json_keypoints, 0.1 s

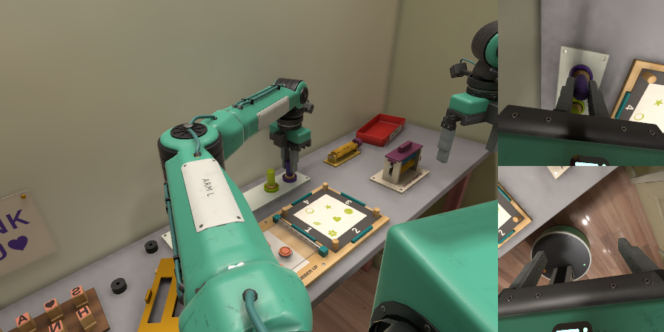R 465 -275 177, 0 0 -100, 0 -100 0, 110. L 735 15 54, 0 1 -100, -91 -41 0, 21. Camera 2 282 518, 84 -17 -51, -24 -97 -7
{"right": {"points": [465.2, -275.0, 297.2, 464.9, -209.8, 177.2, 464.9, -339.8, 177.1]}, "left": {"points": [734.5, 14.4, 174.1, 716.1, 6.6, 54.0, 753.1, 23.5, 54.1]}}

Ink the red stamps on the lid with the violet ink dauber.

{"right": {"points": [464.9, -274.7, 297.3, 464.8, -209.7, 177.3, 464.7, -339.7, 177.3]}, "left": {"points": [734.0, 14.8, 187.0, 716.9, 7.7, 66.9, 751.3, 23.4, 67.0]}}
